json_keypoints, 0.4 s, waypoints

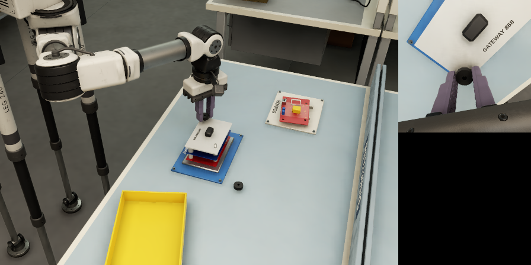R 648 126 86, 0 0 -100, -34 -94 0, 22. Base. Camera 1214 -689 837, -45 63 -63, 81 59 1
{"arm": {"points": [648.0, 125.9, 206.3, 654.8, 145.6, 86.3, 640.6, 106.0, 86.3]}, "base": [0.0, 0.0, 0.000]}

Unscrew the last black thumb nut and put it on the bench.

{"arm": {"points": [648.7, 126.8, 206.3, 643.4, 134.9, 86.3, 653.7, 117.8, 86.4]}, "base": [-0.1, -0.1, 0.000]}
